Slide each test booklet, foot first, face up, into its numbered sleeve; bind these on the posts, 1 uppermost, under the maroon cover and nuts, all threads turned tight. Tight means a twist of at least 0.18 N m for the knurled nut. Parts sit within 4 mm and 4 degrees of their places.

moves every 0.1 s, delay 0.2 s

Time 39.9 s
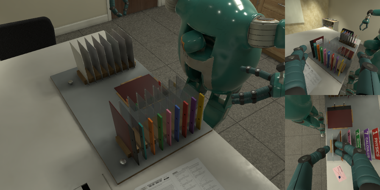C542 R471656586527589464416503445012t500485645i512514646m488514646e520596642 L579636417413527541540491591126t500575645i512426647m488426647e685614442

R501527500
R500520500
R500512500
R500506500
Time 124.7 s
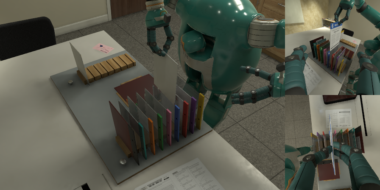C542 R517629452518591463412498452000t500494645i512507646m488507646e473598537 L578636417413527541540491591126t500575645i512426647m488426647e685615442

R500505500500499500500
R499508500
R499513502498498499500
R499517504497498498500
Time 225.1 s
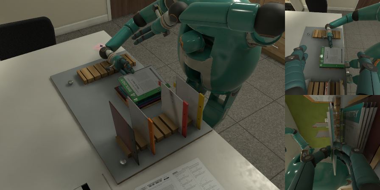C542 R484714532567506426499600507000t500491645i512509646m488509646e496682622 L508640501462570560584500554126t500575645i512426647m488426647e587584420

R501505500510500510500t500497499i500503500m500503500
R502503499511500510500t500497500i500503500m500503500
R501502499512499510500t500498500
R501502499512499510500i500502500m500502500
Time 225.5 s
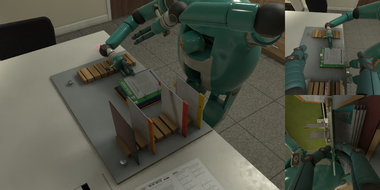C542 R484717531565523428487597519006t500488646i512511647m488512646e494677625 L508640501462570560584500554126t500575645i512426647m488426647e587584420

R501501499510499510500i500501499
R500501499507500507500m500500499
R500501500505500504500
R500500500502500502500m500499499
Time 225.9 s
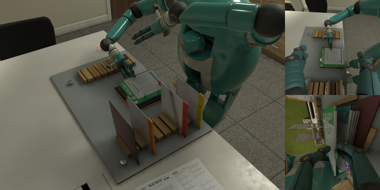C542 R484718531561544434473589535011t500487646i512515647m488515646e490669627 L508640501462570560584500554126t500575645i512426647m488426647e587584420

Ri500499500
Rm500498499
hold
R500500501m500498500
R498500504
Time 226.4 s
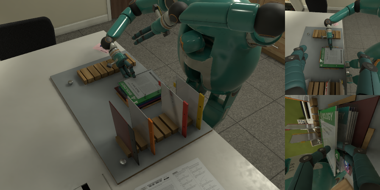C542 R484719531559550436469587539011t500487646i512515646m488515645e489667628 L508640501462570560584500554126t500575645i512426647m488426647e587584420

R494500509m500498500
R489500516
R486499521
R486494522
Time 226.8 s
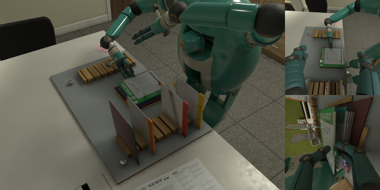C542 R483719534559549436469587539010t500487646i512515646m488514646e490667628 L508640501462570560584500554126t500575645i512426647m488426647e587584420

R487488521
R493480514498499502500t500498499m500499500
R501474505495498505500t500498500m500500501
R513475493489496510500m500501501
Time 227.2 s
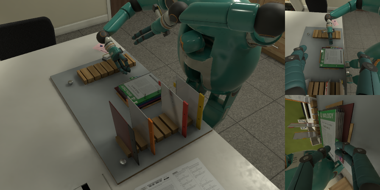C542 R477715543559549436469587538010t500487646i512514646m488513646e490662632 L508640501462570560584500554126t500575645i512426647m488426647e587584420

R524478483483494514500e512498511
R531480477480493517500e515507509
R534481475479492518500e517515507
R534483474478492518500e518521504
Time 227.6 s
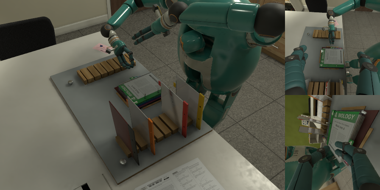C542 R484704538555547431451585519012t500485646i512514646m488514646e494658637 L508640501462570560584500554126t500575645i512426647m488426647e587584420

R534484473477493518500e517524500
R535488471478493518500e515527496
R535494470480493517500
R534500468481494516500
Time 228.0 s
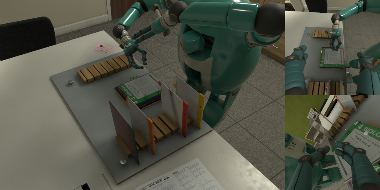C542 R499697526552537423429569485012t500485646i512514646m488514646e501666638 L508640501462570560584500554126t500575645i512426647m488426647e587584420

R535506467482494515500
R535507466483494514500
R534507466484494514500
R533508468484495514500
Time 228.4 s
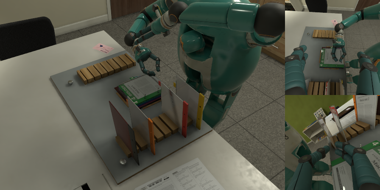C542 R515698512552527419418542461012t500485646i512514646m488514646e506680632 L508640501462570560584500554126t500575645i512426647m488426647e587584420

R531507470485495513500
R523505478489496510500
R513503487493498506500
R506503494497499503500
